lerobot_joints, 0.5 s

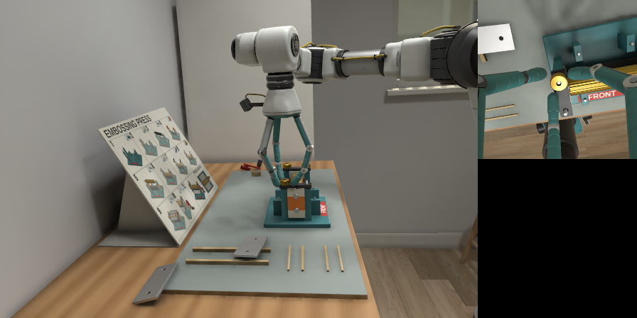R joints 94 52 -81 114 -88 98 23, 452 -161 120, 0 0 -100, -78 -63 0, 31, tips 0 -22 200, 19 11 199, -22 6 200. Torso joints 278. Base. Camera 556 721 379, -1 -97 -23, -100 2 -6
{"j1.pos": 94.4, "j2.pos": 51.6, "j3.pos": -81.1, "j4.pos": 113.5, "j5.pos": -87.8, "j6.pos": 97.6, "j7.pos": 22.9, "grip.pos": 18, "thumb_x.pos": 0.0, "thumb_y.pos": -21.8, "thumb_z.pos": 199.8, "index_x.pos": 18.6, "index_y.pos": 10.6, "index_z.pos": 199.3, "middle_x.pos": -21.5, "middle_y.pos": 6.0, "middle_z.pos": 199.7, "t1.pos": 278.0, "forward.pos": 0.0, "left.pos": 0.0, "turn_left.pos": 0.0}

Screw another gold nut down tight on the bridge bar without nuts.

{"j1.pos": 93.8, "j2.pos": 51.9, "j3.pos": -80.2, "j4.pos": 113.7, "j5.pos": -87.9, "j6.pos": 98.1, "j7.pos": -51.9, "grip.pos": 18, "thumb_x.pos": 0.0, "thumb_y.pos": -21.8, "thumb_z.pos": 199.9, "index_x.pos": 17.9, "index_y.pos": 10.9, "index_z.pos": 199.2, "middle_x.pos": -18.2, "middle_y.pos": 12.5, "middle_z.pos": 199.6, "t1.pos": 277.0, "forward.pos": 0.0, "left.pos": 0.0, "turn_left.pos": 0.0}
